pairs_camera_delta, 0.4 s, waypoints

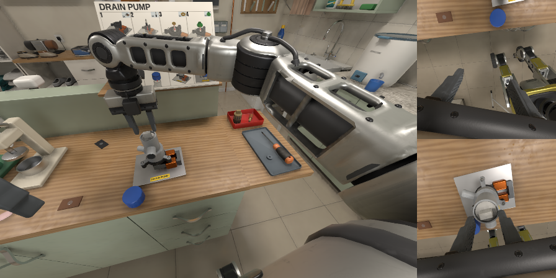R -195 -33 427, 0 72 70, 96 -19 20, 40. L -272 81 180, 0 72 69, 99 9 -9, 77. Base. Head -20 44. Camera 468, 0 -72 -69

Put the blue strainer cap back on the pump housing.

R: position x=+51 y=-23 z=-35 rotation rx=-0.4 ry=+2.6 rz=+2.6 | L: position x=+4 y=+2 z=+22 | base forward=+0 left=+0 turn_left=+0.0 | head pan=+0.1 tilt=+0.0
